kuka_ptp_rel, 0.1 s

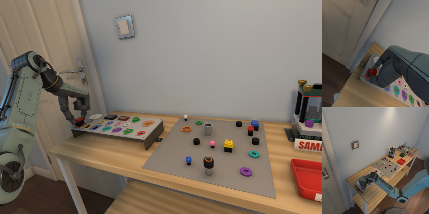R joints -58 9 121 -19 -99 26, 382 396 81, -3 -1 -100, 91 40 -3, 15, tips 19 30 148, 21 76 150, 8 54 76, -13 52 68. Torso joints 588. Camera 244 -344 333, 57 74 -35, 76 -64 -12

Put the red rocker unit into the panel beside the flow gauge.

PTP_REL {A1 0.06, A2 -0.08, A3 -0.13, A4 0.05, A5 0.20, A6 0.02}
GRIP(0.3)
